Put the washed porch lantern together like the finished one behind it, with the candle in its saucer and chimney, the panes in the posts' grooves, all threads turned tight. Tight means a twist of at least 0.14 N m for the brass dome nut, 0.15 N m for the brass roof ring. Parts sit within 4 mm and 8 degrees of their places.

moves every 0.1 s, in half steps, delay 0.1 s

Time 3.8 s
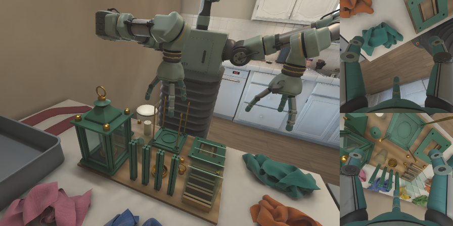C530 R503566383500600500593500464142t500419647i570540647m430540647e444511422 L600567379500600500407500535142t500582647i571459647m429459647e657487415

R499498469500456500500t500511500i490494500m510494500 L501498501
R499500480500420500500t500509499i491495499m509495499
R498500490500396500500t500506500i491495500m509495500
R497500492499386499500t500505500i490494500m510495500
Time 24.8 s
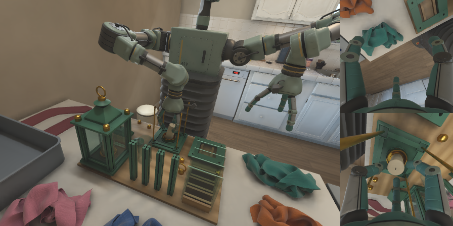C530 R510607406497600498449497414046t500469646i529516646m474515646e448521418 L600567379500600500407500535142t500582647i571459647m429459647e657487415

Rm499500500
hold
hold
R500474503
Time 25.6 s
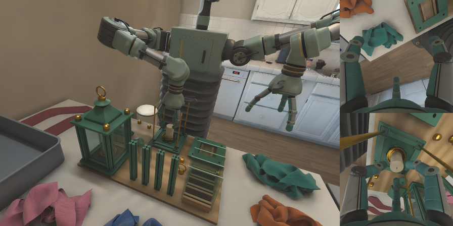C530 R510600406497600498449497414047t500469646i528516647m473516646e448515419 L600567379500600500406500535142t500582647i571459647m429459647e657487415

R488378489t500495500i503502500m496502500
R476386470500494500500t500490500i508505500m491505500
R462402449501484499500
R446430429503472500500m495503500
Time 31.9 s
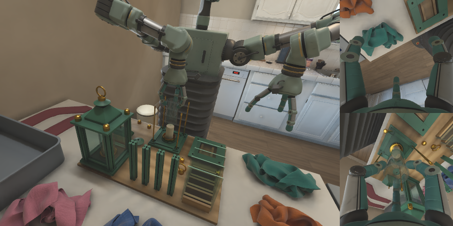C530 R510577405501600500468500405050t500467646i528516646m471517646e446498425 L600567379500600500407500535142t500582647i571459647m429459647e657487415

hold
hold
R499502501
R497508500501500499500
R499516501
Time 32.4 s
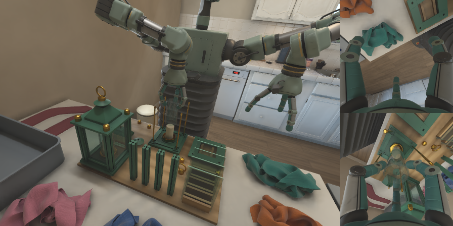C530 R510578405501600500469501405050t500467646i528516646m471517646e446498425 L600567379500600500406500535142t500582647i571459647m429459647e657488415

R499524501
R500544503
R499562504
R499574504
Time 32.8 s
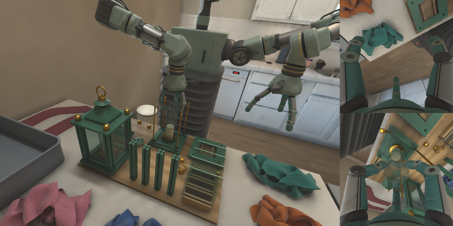C530 R510585405501600501468501405050t500467646i528516646m471517646e446504423 L600567379500600500406500535142t500582647i571459647m429459647e657487415

R499570504
R499554501
R499536501
R499522501
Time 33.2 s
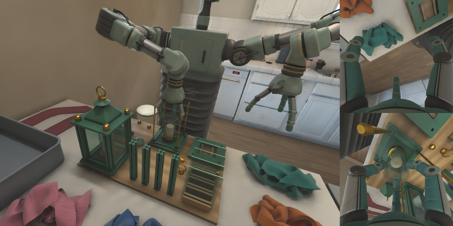C530 R510597405501600501468501405050t500467646i528516646m471517646e447511420 L600567379500600500406500535142t500582647i571459647m429459647e657487415

R499518504
R499510504
hold
hold
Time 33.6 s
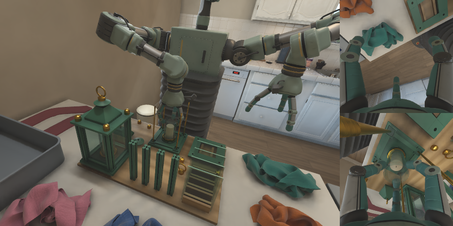C530 R510599405501600501468501405050t500467646i528516646m471517646e447513420 L600567379500600500407500535142t500582647i571459647m429459647e657487415

hold
Rt500505498i493496498m507496498
Rt500499500i499500500m501500500
Rt500498500i501501500m499501500
Rt500498500i502502500m498501500
Rt500497500i503502500m497502500
Rt500495500i505503500m495503500
Rm496502500
hold
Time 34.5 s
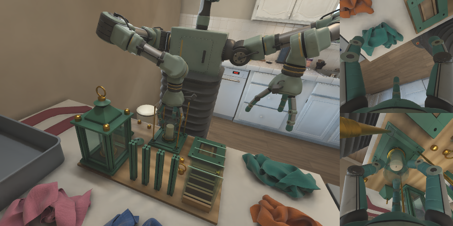C530 R510599405501600501469501405061t500461646i533519647m466519646e447513420 L600567379500600500406500535142t500582647i571459647m429459647e657487415

hold
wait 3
R500478503
R499452501
R499420501e495454514
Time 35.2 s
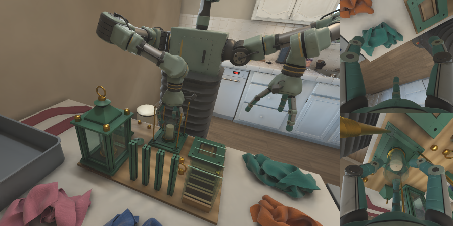C530 R510597405501600501468501405065t500460646i535520647m465520646e447511421 L600567379500600500406500535142t500582647i571459647m429459647e657487415

R497398500e495440520
R491388492e493432526
R483390477500502500500t500503500i496498500m503498500e494434527
R470412450500508500500t500511500i490494500m510494500
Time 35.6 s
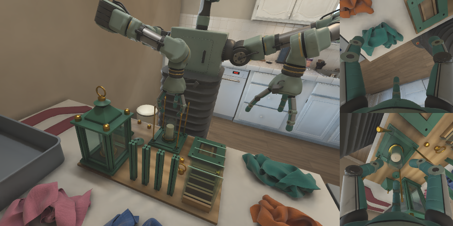C530 R510582404501600500469501405065t500460646i535520647m465520646e445502424 L600567379500600500406500535142t500582647i571459647m429459647e657488415

R457438425501514501500t500511500i490494500
R446464408501516501500t500511500i491495500m510495500
R442482401499516501500t500502500i496498499m504498499
R440490399499516501500t500502500i497499500m502499500
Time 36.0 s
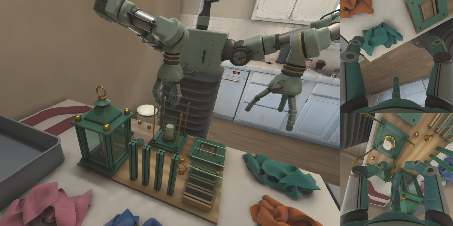C530 R502569390501600501461502408040t500472646i524514647m475514646e444495427 L600567379500600500406500535142t500582647i571459647m429459647e657488415

R440492399499516501500t500502499i497498499m502499499
R442492401499516501500t500507498i492495497m507496498
R442492401499516501500t500500501i499499500m501500500
R442496401499518501500t500503500i495497499m504497499
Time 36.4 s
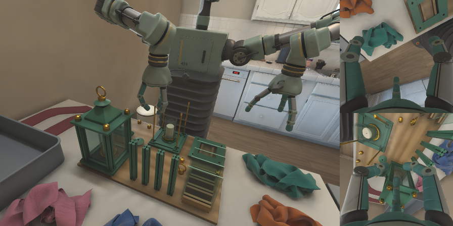C530 R492568373501600501453501412034t500475645i521512645m478513645e446497425 L600567379500600500407500535142t500582647i571459647m429459647e657488415

R442504401497520500500t500497501i503502501m497501501
R449528413497516500500t500500501i503502501m498501501
R459554430t500499501
R474564457499504501500
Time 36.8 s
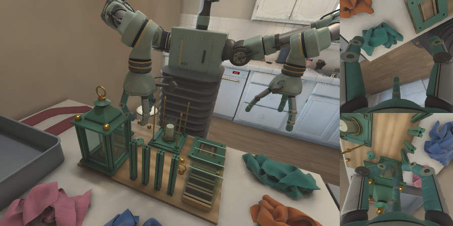C530 R481571353501600501443501418034t500474647i521512646m478512646e456505418 L600567379500600500406500535142t500582647i571459647m429459647e657488415

R485556481
R494532497
hold
hold
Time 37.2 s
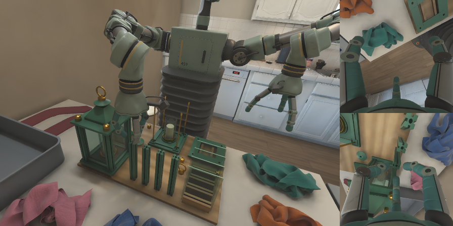C530 R479580349500600501442501419035t500475647i522513646m478513646e457511416 L600567379500600500407500535142t500582647i571459647m429459647e657488416

hold
hold
R500510503
R500520503497500500500
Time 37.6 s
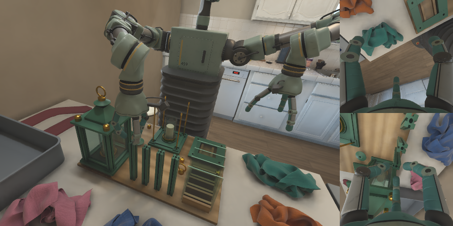C530 R479581349500600500442500419035t500475647i522513646m478513646e457511416 L600567379500600500406500535142t500582647i571459647m429459647e657488415

R499534504
R499542504
R499548504
R499548504
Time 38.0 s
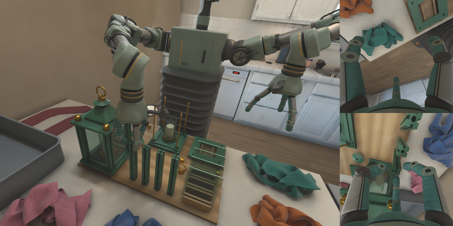C530 R479587349500600499442500419035t500475647i522513646m478513646e456514415 L600567379500600500406500535142t500582647i571459647m429459647e657488415

R499538504
R499528504
hold
R499504504
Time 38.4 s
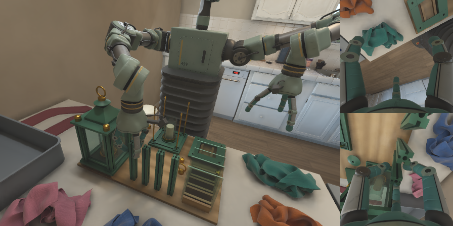C530 R479594349500600499442500419035t500475647i522513646m478513646e456519415 L600567379500600500407500535142t500582647i571459647m429459647e657488415

hold
Rt500505500i497498501m503499501
Rt500506500m503498501
Rt500506500i496498500m504498500
Rt500506500i495497500m505497500
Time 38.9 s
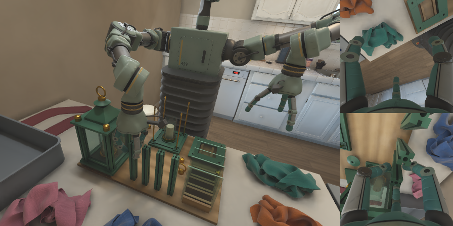C530 R479595349500600499442499419028t500479647i520511647m480512647e456520415 L600567379500600500407500535142t500582647i571459647m429459647e657488415

Rt500506500i495497500m505497500
Rt500506500i495497500m505497500
Rt500502499i498499499m502499499
Rt500508496i489494494m511494494
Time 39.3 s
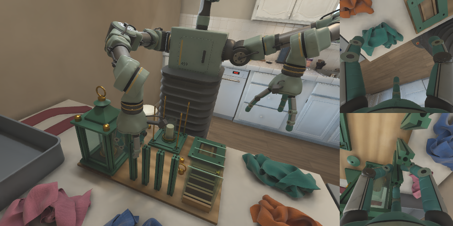C530 R479594349500600499442499419020t500484648i517510648m483510648e456520415 L600567379500600500406500535142t500582647i571459647m429459647e657488415

Rt500515492i480489488m520489488
Rt500514493i481490489m519489489
Rt500511494i483493491
hold
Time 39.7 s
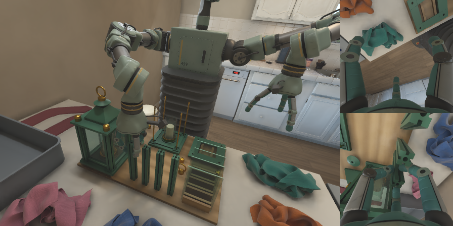C530 R479595349500600499442500419015t500487646i514506646m484509647e456520415 L600567379500600500406500535142t500582647i571459647m429459647e657488415

Ri484494491
Ri484495491
hold
hold
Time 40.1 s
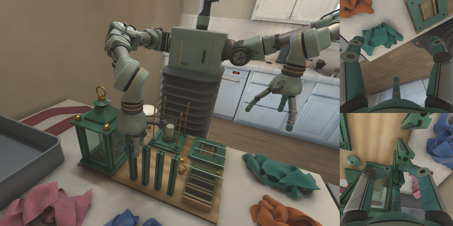C530 R479595349500600499442499419015t500487646i514507646m484509647e456520415 L600567379500600500407500535142t500582647i571459647m429459647e657488416

R499472504
R499448504i484496492m519490489
R499420507
R502406515
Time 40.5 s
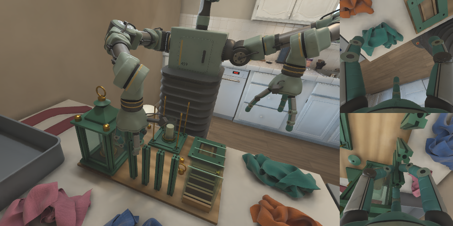C530 R479591349500600499442499419015t500488646i514507646m483509647e456517415 L600567379500600500407500535142t500582647i571459647m429459647e657488416

R506400532t500512494i481494491m522489487
R512404552t500513493i479493489m525488485
R517408573t500515491i477492486m527487482
R519410586
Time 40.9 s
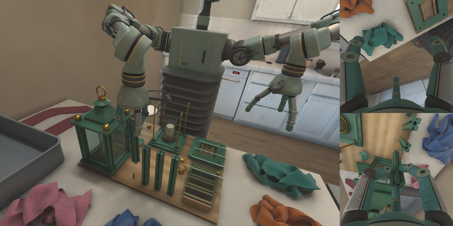C530 R480574353500600499442499419015t500488645i513508646m483508647e453505419 L600567379500600500406500535142t500582647i571459647m429459647e657488416

R521410593
R523412594t499514493m527487483
R524412592
R524412592
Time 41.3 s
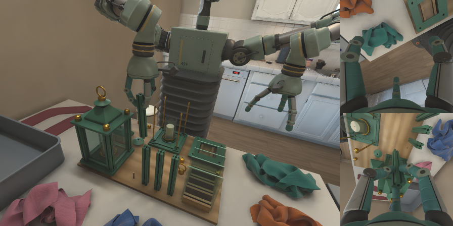C530 R485557371500600499442499419014t500489645i513508646m483508646e444489430 L600567379500600500406500535142t500582647i571459647m429459647e657488415

R524412592
R523416594
R521428593
R521448587t499513492m527488482
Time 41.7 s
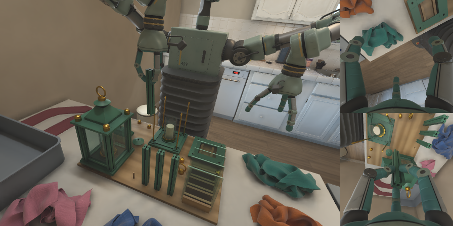C530 R489542387500600499442499419014t500489645i513508646m483508646e440478440 L600567379500600500406500535142t500582647i571459647m429459647e657488415

R514486562
R507520534
R502528513
hold
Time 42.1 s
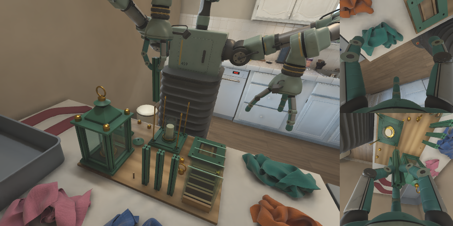C530 R492539397500600499442499419014t500489645i513508646m483508646e438477443 L600567379500600500406500535142t500582647i571459647m429459647e657488415

hold
Rt499513493i477493486m527489482
hold
Rt499512493m528489482
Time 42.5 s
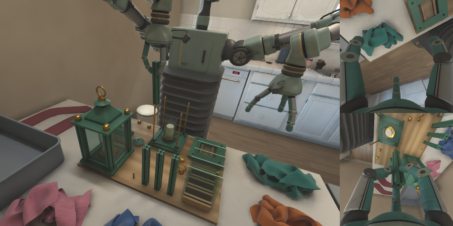C530 R492541397500600499442500419014t500489645i513508646m483509646e438478442 L600567379500600500407500535142t500582647i571459647m429459647e657488415

hold
R499500501499492501500
R499502504496478504500t499512494
R502504507495466506500
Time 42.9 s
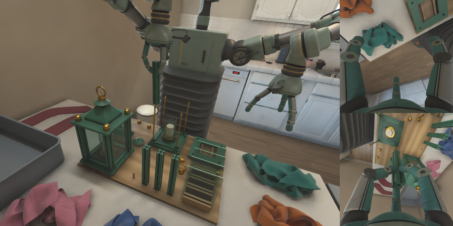C530 R492541397500600499443499418014t500489645i513508646m484509646e438478442 L600567379500600500406500535142t500582647i571459647m429459647e657488415

R503504508493462507500t499512494i477493487
R503502508495468506500t499512494m528489482
Rt499511494
Rt499511494
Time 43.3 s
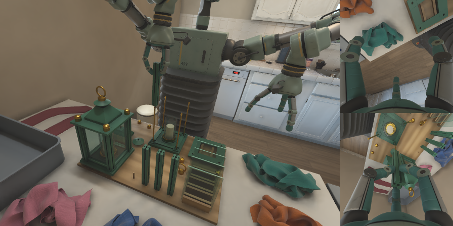C530 R493543397496600495462494408014t500489645i513508646m484509646e439478442 L600567379500600500406500535142t500582647i571459647m429459647e657488415

Rt499511494
Rt499511494
Rt499511494
R500500503t499511494
R500504503501500499500t499511494m529490482
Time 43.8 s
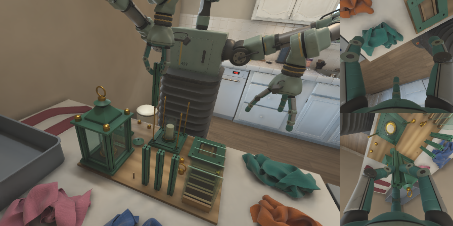C530 R493543397496600495464494407014t500489645i513508646m484509646e439477442 L600567379500600500406500535142t500582647i571459647m429459647e657488415

R500508503501502499500t498511494
R497510503t498511495
R497510503t498510495
Rt498510495
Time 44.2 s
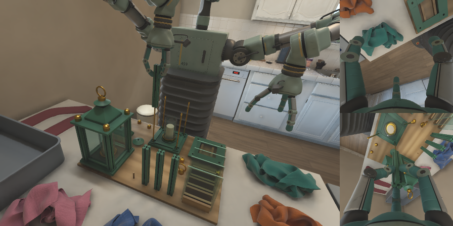C530 R493545397496600496463495407014t500489645i513508646m484509646e438479441 L600567379500600500406500535142t500582647i571459647m429459647e657488415

Rt498510494
Rt498510494m529489481
Rt498510494
Rt498510495i476494487
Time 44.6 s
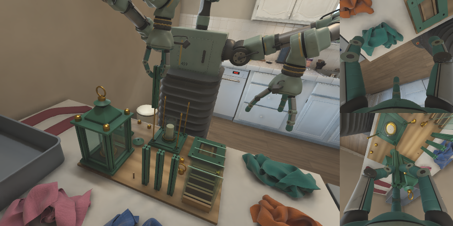C530 R493545397496600496463495407014t500489645i514508646m484509646e438479441 L600567379500600500406500535142t500582647i571459647m429459647e657488415

R500508503t498510495
R499530504t498510495
R499556504t498510495
R497580503t498510495
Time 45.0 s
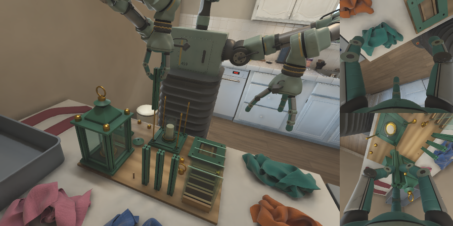C530 R493549398496600496463495407015t500489645i514508646m484509646e438480441 L600567379500600500406500535142t500582647i571459647m429459647e657488415

R499592501t498509495
R497598503t498509495
R499598504t498509495
R499600504t498509496
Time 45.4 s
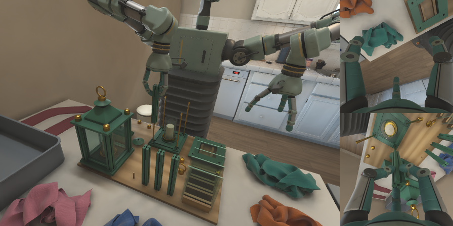C530 R493566397496600496463495407015t500488645i514508646m484509646e436489436 L600567379500600500406500535142t500582647i571459647m429459647e657488415

R499596504t498509496
R499590504t498509496
R500574503t498509495
R500552503t498509495i476495487
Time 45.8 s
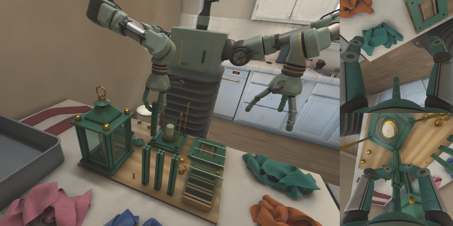C530 R493584397496600496463495407015t500488645i514508646m484509646e436500431 L600567379500600500406500535142t500582647i571459647m429459647e657488415

R500532503t498509496m530490481
R499522504t498509496
R499514504t498508496
Rt498508496
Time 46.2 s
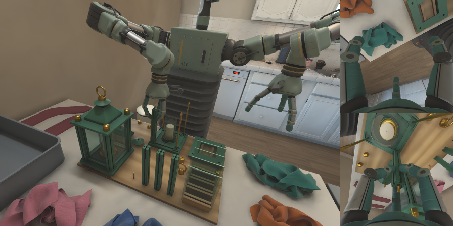C530 R493591398496600496463495407015t500488646i514508646m484509646e436506428 L600567379500600500407500535142t500582647i571459647m429459647e657488415

R499500501t498508496
Rt498508496
Rt498508496
Rt498508496
Rt499504498i488496495m516494492
Rt500501500i499500500m501500500
Rt500499500i501501500m499501500
Rt500497500i502502500m498501500
Rt500496500i503502500m498502500
Rt500489500i507504500m494504500
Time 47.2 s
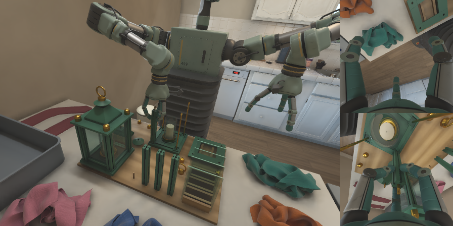C530 R493591397496600496463495407020t500486646i516509646m481511647e436507428 L600567379500600500406500535142t500582647i571459647m429459647e657488415

hold
Ri504502500m497502499
Rt500497501m501500500
hold
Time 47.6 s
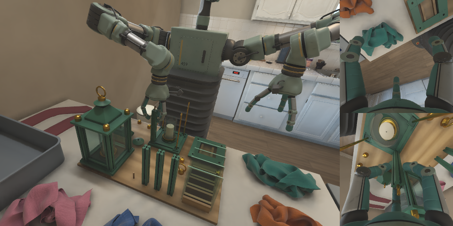C530 R493591397496600496463495407035t500476646i522513646m476514647e436507428 L600567379500600500406500535142t500582647i571459647m429459647e657488415

Rm501499500
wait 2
R500474503
R500446503
R499418501
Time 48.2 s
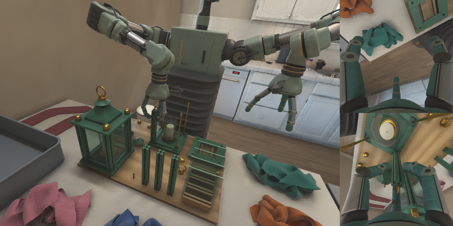C530 R493589397496600496463495407034t500475647i522513646m478513646e436506428 L600567379500600500406500535142t500582647i571459647m429459647e657488415

R497406497
R498408476501502499500
R496422448501506499500
R495452414501512499500
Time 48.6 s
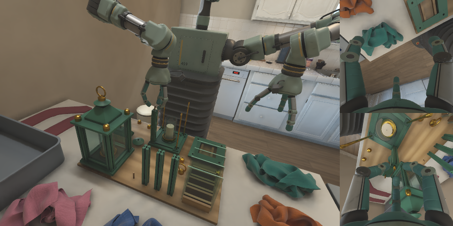C530 R493573395497600496462495407034t500475647i522513646m478513646e436496432 L600567379500600500406500535142t500582647i571459647m429459647e657488415

R494482388503516497500
R493500374503518497500
R493504371503518497500
R493502374500516497500
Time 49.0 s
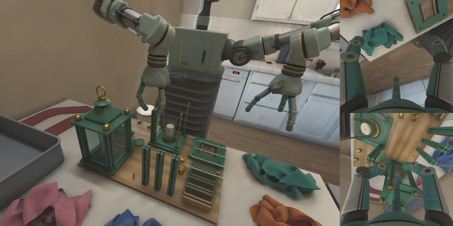C530 R492570374498600499454498411034t500475647i522513646m478513646e444496427 L600567379500600500406500535142t500582647i571459647m429459647e657488415

R492504379500516497500
R494512391500516497500
R494526405500514500500
R496538431500510500500
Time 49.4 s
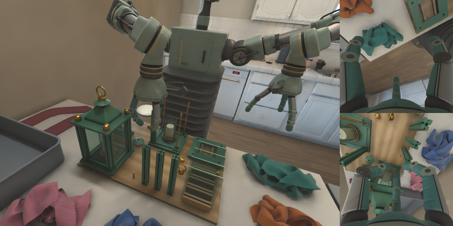C530 R491571352500600500445500417034t500475647i522513646m478513646e458503417 L600567379500600500407500535142t500582647i571459647m429459647e657488415

R495548461
R497544486
R497526500
R499508504
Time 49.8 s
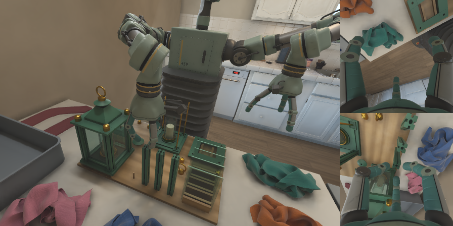C530 R490580345500600501442501418034t500475647i522513646m478513646e469512412 L600567379500600500407500535142t500582647i571459647m429459647e657487415

hold
hold
hold
hold
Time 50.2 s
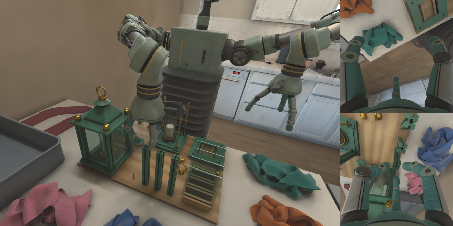C530 R490580345500600500442500418034t500475647i522513646m478513646e469513412 L600567379500600500407500535142t500582647i571459647m429459647e657487416

hold
R497498506
hold
hold
hold
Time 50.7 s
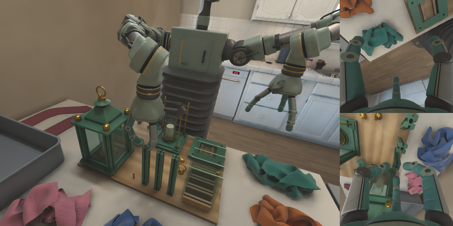C530 R490580345500600500442500418034t500475647i522513646m478513646e469513412 L600567379500600500406500535142t500582647i571459647m429459647e657487415

R500508506
R500518506
R500534506
R499542504499502499500
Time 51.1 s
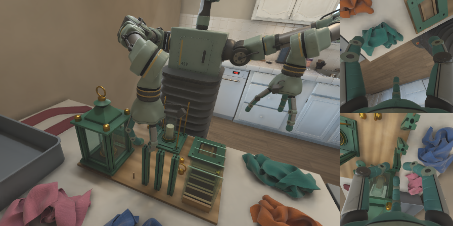C530 R490584345500600500442500418034t500475647i522513646m478513646e468515412 L600567379500600500406500535142t500582647i571459647m429459647e657487415

R499546504
R499544504
R499538504500500500500
R499526504
